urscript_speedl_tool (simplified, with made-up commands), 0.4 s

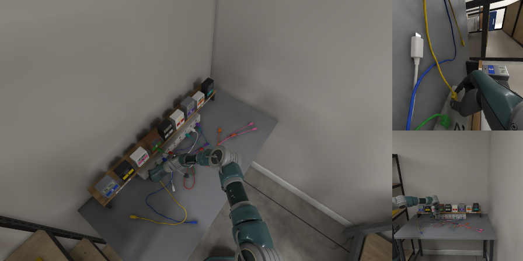R -246 1081 411, -56 72 40, -58 1 -82, 9, tips 17 30 124, 15 64 125, 6 45 63, -10 43 56, -23 42 51. Base. Camera 1119, 0 83 55, 100 0 0

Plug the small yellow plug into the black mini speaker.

speedl(in_tool([0.001, 0.001, -0.002, 0.00, 0.00, 0.00]), a=5)
rq_move(213)
set_thumb([-0.001, -0.009, 0.000])
set_index([-0.001, 0.006, 0.000])
set_middle([0.000, -0.005, 0.022])
set_ring([0.001, -0.007, 0.018])
set_little([0.002, -0.006, 0.014])
set_base([0.000, 0.000, 0.000])
